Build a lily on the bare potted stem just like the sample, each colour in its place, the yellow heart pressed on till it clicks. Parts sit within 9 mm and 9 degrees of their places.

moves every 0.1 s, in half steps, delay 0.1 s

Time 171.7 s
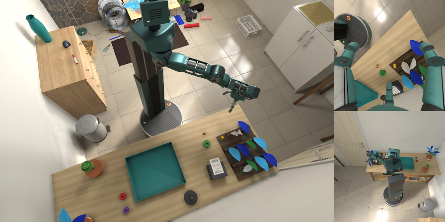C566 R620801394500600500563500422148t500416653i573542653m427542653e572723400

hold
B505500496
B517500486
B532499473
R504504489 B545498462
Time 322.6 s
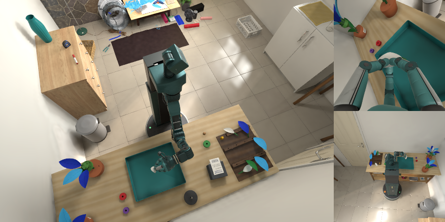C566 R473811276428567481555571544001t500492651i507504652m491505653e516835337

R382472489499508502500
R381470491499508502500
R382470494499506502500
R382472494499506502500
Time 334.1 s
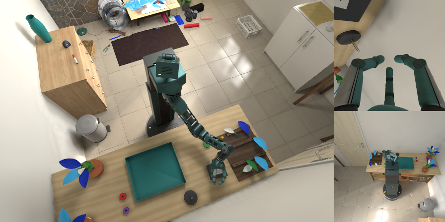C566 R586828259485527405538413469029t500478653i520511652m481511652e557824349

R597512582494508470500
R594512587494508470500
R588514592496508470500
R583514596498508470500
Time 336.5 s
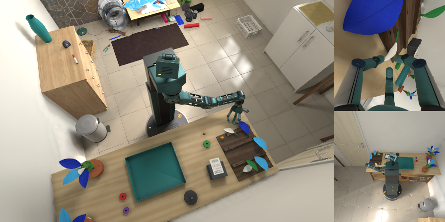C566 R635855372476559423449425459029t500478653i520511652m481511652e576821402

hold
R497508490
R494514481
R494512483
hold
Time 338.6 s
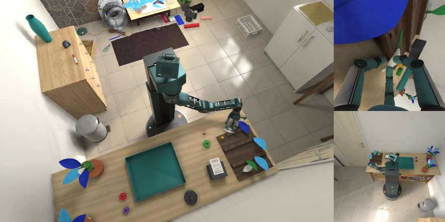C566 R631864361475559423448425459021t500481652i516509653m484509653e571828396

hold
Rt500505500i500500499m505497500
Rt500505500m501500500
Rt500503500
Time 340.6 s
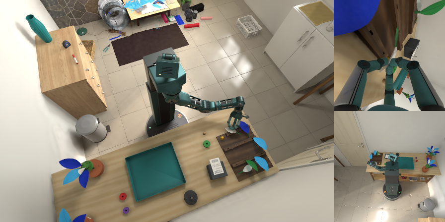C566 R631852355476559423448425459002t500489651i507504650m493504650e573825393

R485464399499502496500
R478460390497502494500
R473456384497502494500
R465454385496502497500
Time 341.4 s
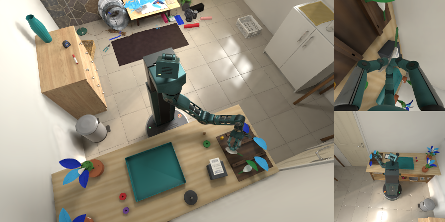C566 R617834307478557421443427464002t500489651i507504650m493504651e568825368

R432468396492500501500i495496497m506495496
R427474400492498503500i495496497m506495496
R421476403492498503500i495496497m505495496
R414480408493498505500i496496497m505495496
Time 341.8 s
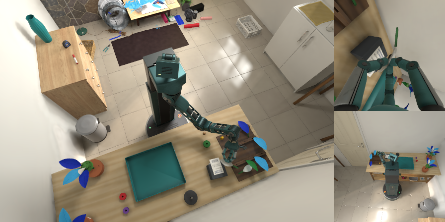C566 R601828285478552417444424467002t500489651i507504650m493504651e561826357

R408482411491496507500i496496497m505495496
R405484417491496507500i496496496m505494496
R399484422491496509500i496496497m505494496
R394486427493496509500i496495497m505494496
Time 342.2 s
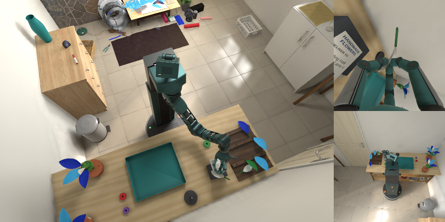C566 R580824267478545414449419470002t500489651i507504650m493504650e550828347

R391488433493496511500i496495497m505494496
R388490440491496511500i496495497m505494496
R384490446492496513500i496495497m505494496
R383492454494496513500i496495497m505494496
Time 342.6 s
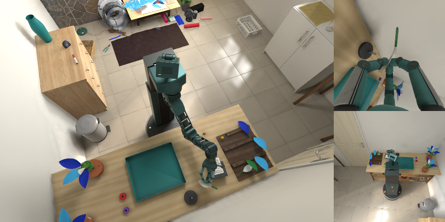C566 R556821253478539411457414473002t500489651i507504650m493504650e538830341

R384492460494496513500i496495497m505494496
R381492467494496515500i496495497m505494496
R375492471494494517500i496495497m505494496
R374490478494494517500t500508496i496495497m505494496
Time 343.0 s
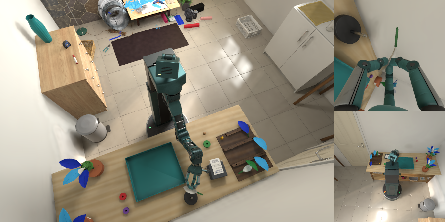C566 R530820246478533408468409475002t500489651i507504650m493504650e524833337

R373486484494496517500i496495497m505494496
R374486490494496519500i496495497m504494496
R372486494495496521500i496495497m504494496
R373482498495496523500i496495497m504494496
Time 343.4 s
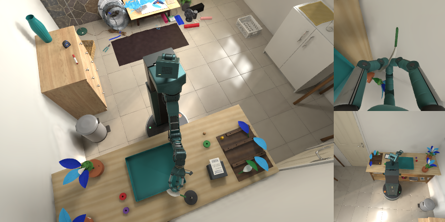C566 R503817243478526406481404478002t500489651i507504650m493504650e510835337

R373480502495498523500i496495497m505494496
R374478508497498523500i496495497m505494497
R374478512499498524500i496495498m504494497
R375476518499498526500i497495498m504494497
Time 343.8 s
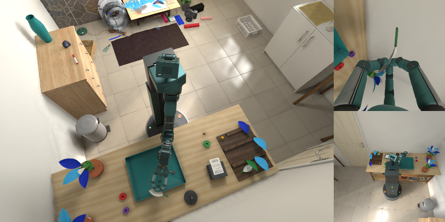C566 R475812244476519405499402481002t500489651i507504650m493504650e496834337

R378476522499498526500i497495497m504493496
R378474525502498528500i497495497m504493496
R378472527504500528500i497495497m504493496
R379472531505502528500i497495498m504493497
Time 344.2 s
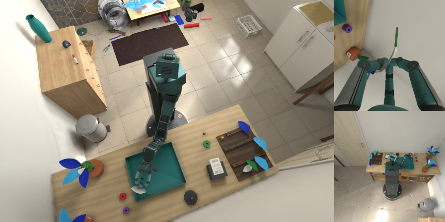C566 R449806249474515405519404480002t500489651i507504650m493504650e483832339

R381470535505502528500i497495498m504493497
R386472541505500528500i497495498m504493497
R389470544507502527500i497495497m504493496
R389470548509502527500i497495497m504493496
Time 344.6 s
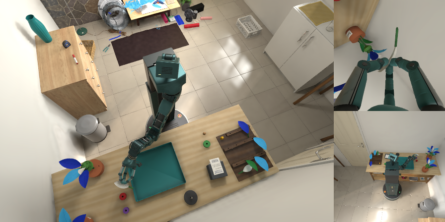C566 R423800258471514405538411475002t500489651i507504650m493504651e470828341

R390470552511504527500i497495497m504493496
R390472558513504527500i497495498m504493497
R391472560513504527500i497495498m504493497
R391474566515506526500i497495498m504493497
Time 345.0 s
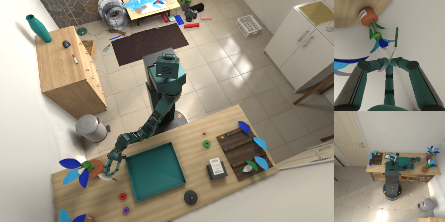C566 R399794270466517407554423466002t500489651i507504650m493504651e457823346

R396476570517506524500i497495497m504493496
R398478569517506524500i497495497m504493496
R398478569517506524500i497495497m504493496
R401482565517506524500t500509496i497495498m504493497
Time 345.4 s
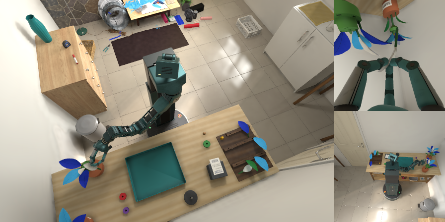C566 R376789285459522411565439455002t500489651i507504650m493504650e446816353

R408488552515506522500i497495498m504493497
R418498520508506519500t500508496i497495498m504493497
R430506491504504516500i497495497m504493496
R446514475502504514500i497495497m504493496
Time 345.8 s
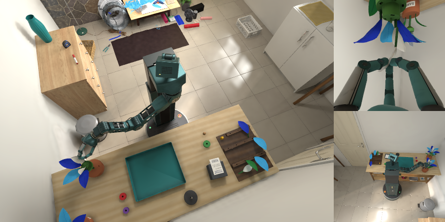C566 R358788291454522414572453449002t500489652i507504650m493504651e440811356

R464516472499502510500i497495497m504493496
R481522480499500506500i497495498m504493497
R491522489i497495498m504493497
R498516496i497495498m504493497
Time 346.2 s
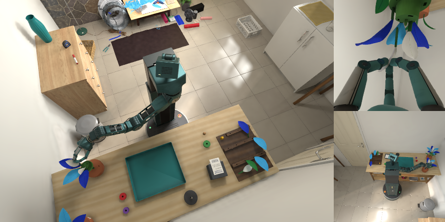C566 R352793286452520414574457449002t500489651i507504650m493504651e440810355

Ri497495497m504493496
Ri497495497m504493496
Ri497495497m504493496
Ri497495498m503493497
R502502502500500502500i497495498m503493497
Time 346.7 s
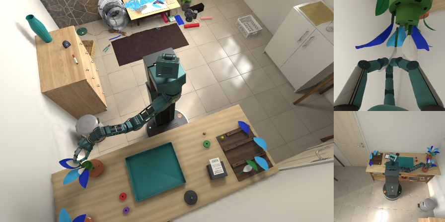C566 R352793286452520414574456449002t500489651i507504650m493504651e440810355

R502504502i497495498m503493497
R502506502i497495498m503493497
R502504500i498495498m503493497
R500506500i498495498m503493497
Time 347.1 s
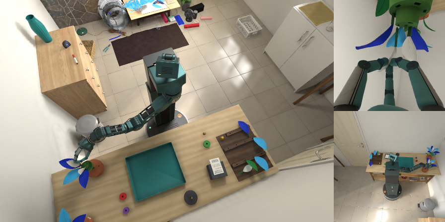C566 R353794287452519414574457449002t500489651i507504650m493504651e441812355

R500508498i498495497m503493496
R500510500i498495497m503493496
R502512500i498495498m503493497
Ri498495498m503493497
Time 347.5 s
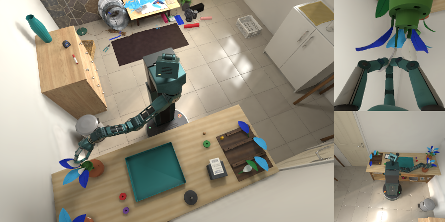C566 R353795287452519414574457449002t500489651i507504650m492504650e441812356

Ri498495498m503493497
Ri498495498m504493497
Ri498495498m504493497
Ri498495498m504493497
R500504498i498495498m504493497
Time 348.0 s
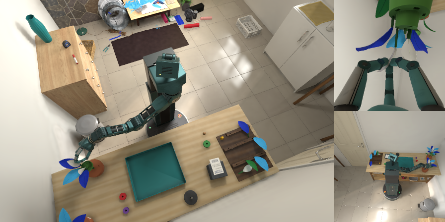C566 R353795287452518414574457449002t500489651i507504650m492504651e441813356

R500498498i498495498m504493497
R498492496i498495498m504493497
R500490498i498495498m503493497
R500488500i498495498m503493497
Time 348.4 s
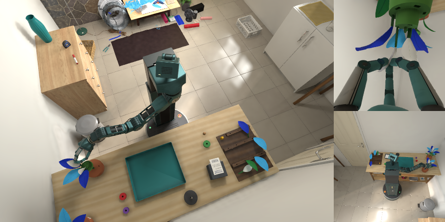C566 R353794286452520414574457449002t500489651i507504650m493504651e441811355

R500490502500498500500i498495498m503493497
R500494500i498495498m503493497
R500498500i498495498m503493497
Ri498495498m503493497
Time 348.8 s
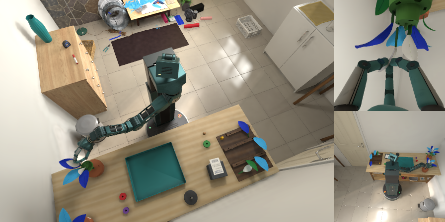C566 R353793286453520414575457449002t500489651i507504650m493504651e440810355

Ri498495498m503493497
Ri498495498m503493497
R501502504i498495498m503493497
R503506506498498500500i498495498m503493497
R502508504i498495498m503493497
R500506502i498495498m503493497
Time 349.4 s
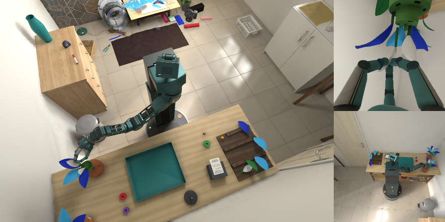C566 R353794287453519414575457450002t500489651i507504650m493504651e441812356

R500508498i498495498m503493497
R500510498i498495498m503493497
R500510498i498495498m503493497
R500508500i498495498m503493497
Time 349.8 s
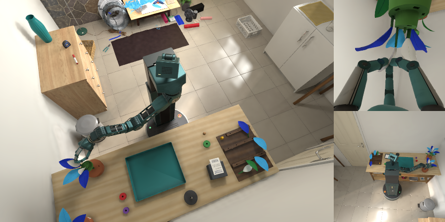C566 R353796287453519413575457450002t500489651i507504650m493504651e441812356

Ri498495498m504493496
R502502500i498495498m504493496
Ri498495498m503493497
R500500500i498495498m503493497
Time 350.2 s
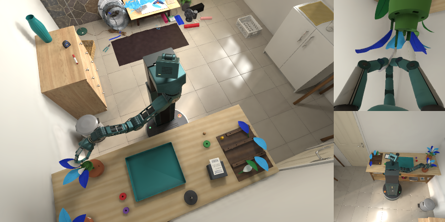C566 R353797287453519414575457450002t500489651i507504650m493504650e441813356

Ri498495498m503493497
R500504502i498495498m503493497
R500508500i498495498m503493497
R500512500i498495498m503493497
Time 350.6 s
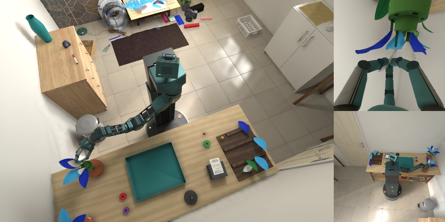C566 R353798287453519414575457450002t500489651i507504650m493504651e441813356

R500514500502500500500i498494498m503493497
R500514500i498494498m503493497
R500510500i499494498m503493497
Ri499494498m503493497
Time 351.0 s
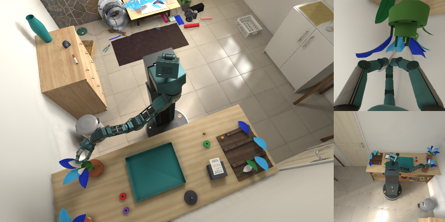C566 R353800287453520414575457450002t500489651i507504650m493504651e442814357

Ri499494498m503493497
Ri499494498m503493497
Ri499494498m503493497
Rt500506497i499496499m503495498
Rt500502499i500499499m501498499
Rt500499500i501500500m499500500
Rt500499500i501501500m499501500
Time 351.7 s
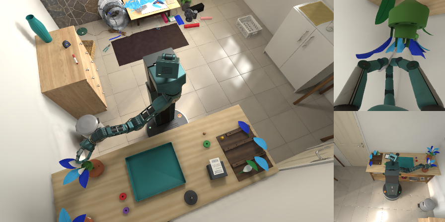C566 R353800287453520414575457450003t500488652i507504650m492504651e442814357

Rt500498500i502501500m498501500
Rt500498500i503502500m498501500
Rt500494500i506503501m494504501
Rt500492500i509505502m491505501
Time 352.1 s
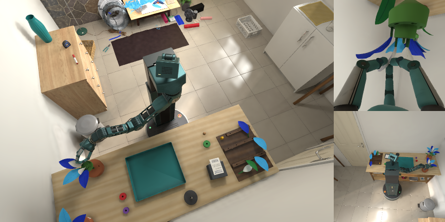C566 R353800287453520414575457450008t500486652i510506650m490506651e442814357

hold
Ri506503501m494503501
Ri503502501
hold
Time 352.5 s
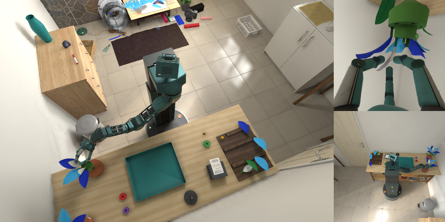C566 R353800287453520414575457450026t500478652i518510652m482511652e442814357

R502500504
R513494525
R527492541500498498500
R552498532497494490500
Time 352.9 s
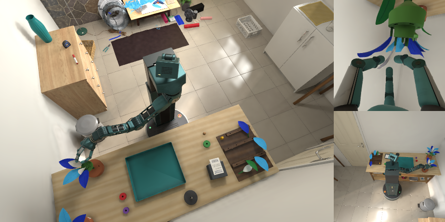C566 R355800291454520414575457450027t500478652i519511652m481511652e443818359

R578510508492488483500
R597522484489482475500
R609530468488478469500
R616532463492476469500
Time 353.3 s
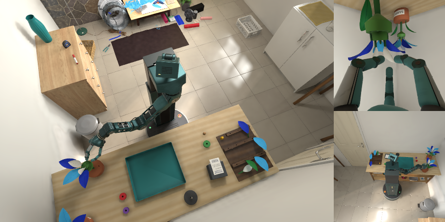C566 R375804290467520408571441462027t500478652i519511652m481511652e449826361

R618530463494476469500
R618526463494474470500
R618524461497474474500
R618522457497474476500
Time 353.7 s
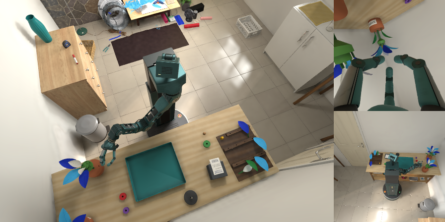C566 R401809282488521403563426476027t500478652i519511653m481511652e456832360

R617518453499474476500
R615516453499472478500
R615514453499472480500
R615512453501474480500
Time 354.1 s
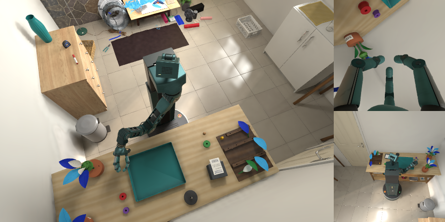C566 R426813272510521403553416488027t500478652i519511653m481511652e463835356

R615510455502474482500
R618512459502474482500
R618512463504474481500
R619508465504474483500
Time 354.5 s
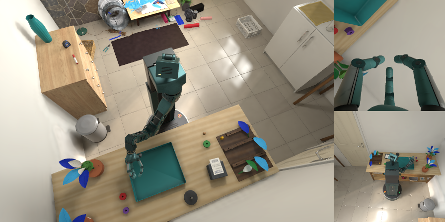C566 R452815263531520407543410495027t500478652i519511653m481511652e471836351

R619508469504474483500
R622508473504476483500
R622508477506476483500
R623508480506474485500
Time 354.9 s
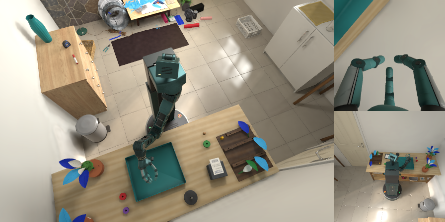C566 R479817257549518415532405499027t500478652i519511653m481511652e479837346

R623508484508474485500
R624506490508476485500
R622506495508476487500
R621508501508476487500
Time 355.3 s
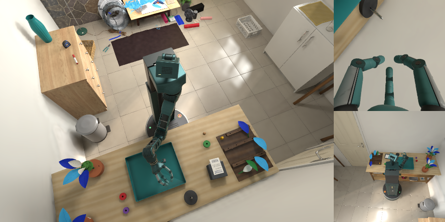C566 R506819255566516426522402498027t500478652i519511653m481511652e488838343

R620506505508478487500
R620506509511478489500
R623506513511476489500
R623506519511476489500
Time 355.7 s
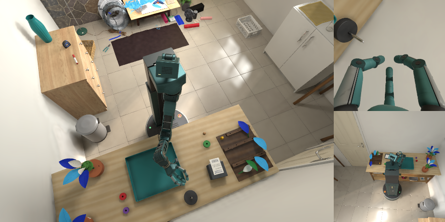C566 R533820257578515440513401493027t500478652i519511653m481511652e498838340

R622508525513478488500
R619508531513478490500
R617508536513476490500
R616508542513478492500
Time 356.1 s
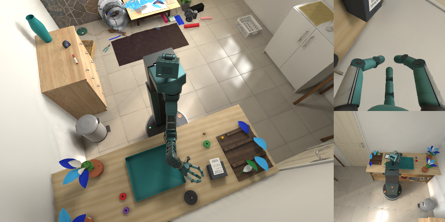C566 R559822264588513455507401486027t500478652i519511653m481511652e508838340

R617510546513478492500
R613512550513478492500
R611512552515480494500
R610512557515480494500
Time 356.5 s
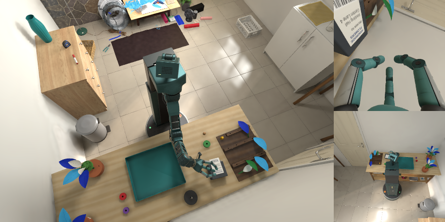C566 R584824275595512470505403476027t500478652i519511653m481511652e518838341

R608514561513480494500
R605516563514482496500
R603518566514482498500
R602520570514484498500
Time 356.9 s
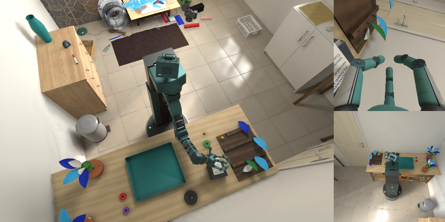C566 R607827289598512485506406467027t500478652i519511653m481511652e529837344

R600524570512486498500
R598530570510488499500
R595534567510490499500
R593538567508492501500
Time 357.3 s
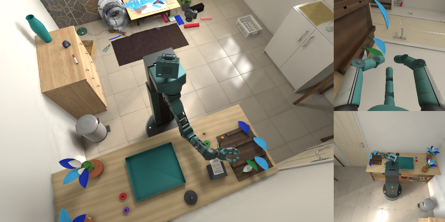C566 R629834305599511495508409460027t500478652i519511653m481511652e538838350

R591540567506494501500
R585542568506494501500
R577540565504494501500
R566534556502496502500
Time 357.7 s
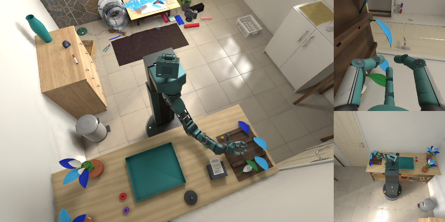C566 R647843319599512500511411456027t500478652i519511653m481511652e546837356

R558530547502498502500
R553522534502498502500
R547514520
R537508509
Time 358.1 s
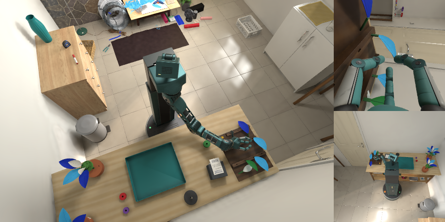C566 R659848327599513502513411455027t500478652i519511653m481511652e553834358

R529504504
R516502500
hold
hold
